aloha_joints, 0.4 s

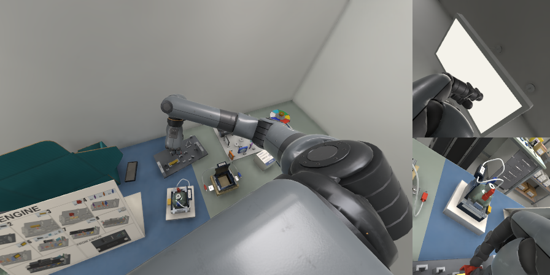R joints 36 35 -41 91 84 -94 -99, 493 -105 972, 12 6 -99, -80 59 -6, 0, tips 16 39 123, 24 54 124, 6 45 64, -14 43 56. L joints 26 32 40 135 -141 19 -77, 368 298 1714, 26 -60 76, -39 -78 -48, 96, tips 17 13 122, 29 -106 123, 6 -107 125, -18 -107 121. Torso joints 831. Base. Head -30 54. Camera 114 -37 1576, 51 -29 -81, -50 -87 0
[0.458, 0.559, 0.704, 2.351, -2.455, 0.329, -1.336, 1.00, 0.017, 0.013, 0.122, 0.029, -0.106, 0.123, 0.006, -0.107, 0.125, -0.018, -0.107, 0.121, 0.632, 0.614, -0.721, 1.591, 1.475, -1.646, -1.727, 0.00, 0.016, 0.039, 0.123, 0.024, 0.054, 0.124, 0.006, 0.045, 0.064, -0.014, 0.043, 0.056, 0.831, 0.000, 0.000, 0.000, -0.524, 0.944]

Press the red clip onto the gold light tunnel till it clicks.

[0.461, 0.558, 0.703, 2.353, -2.457, 0.332, -1.337, 1.00, 0.017, 0.013, 0.122, 0.029, -0.106, 0.124, 0.006, -0.107, 0.125, -0.018, -0.107, 0.121, 0.791, 0.420, -0.862, 1.298, 1.467, -1.747, -1.833, 0.00, 0.021, 0.050, 0.119, 0.023, 0.043, 0.119, 0.006, 0.045, 0.064, -0.013, 0.043, 0.056, 0.831, 0.000, 0.000, 0.000, -0.523, 0.943]
